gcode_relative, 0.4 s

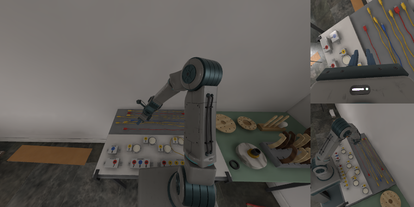R 472 229 156, 1 52 -85, 89 -39 -23, 24. Base. Camera 5 144 785, 72 -5 -69, -7 -100 0

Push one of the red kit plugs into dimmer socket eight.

G91 G1 X26.1 Y71.2 Z-33.3 A7.9 B-10.5 C8.7 S23.6
